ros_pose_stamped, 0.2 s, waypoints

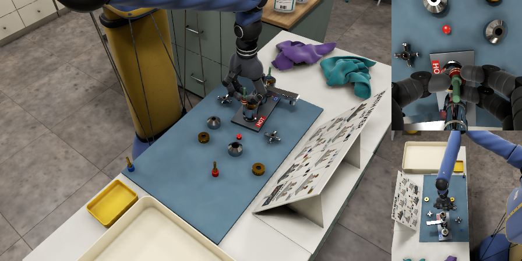R 641 -64 135, 0 0 -100, -99 -16 0, 9, tips 0 -19 159, 15 14 161, -15 12 160. Camera 1189 -669 885, -55 39 -74, 64 76 -7
pose: {position: {x: 0.6406, y: -0.0637, z: 0.1347}, orientation: {x: -0.762, y: 0.648, z: -0.001, w: 0.001}}
gripper: {position: 0.0094}
thumb: {thumb_x: 0.0000, thumb_y: -0.0192, thumb_z: 0.1591}
index: {index_x: 0.0152, index_y: 0.0136, index_z: 0.1606}
middle: {middle_x: -0.0152, middle_y: 0.0117, middle_z: 0.1600}

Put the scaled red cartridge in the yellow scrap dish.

pose: {position: {x: 0.6379, y: -0.1157, z: 0.1305}, orientation: {x: -0.709, y: 0.705, z: 0.000, w: 0.001}}
gripper: {position: 0.0000}
thumb: {thumb_x: 0.0000, thumb_y: -0.0142, thumb_z: 0.1561}
index: {index_x: 0.0152, index_y: 0.0086, index_z: 0.1576}
middle: {middle_x: -0.0152, middle_y: 0.0087, middle_z: 0.1590}
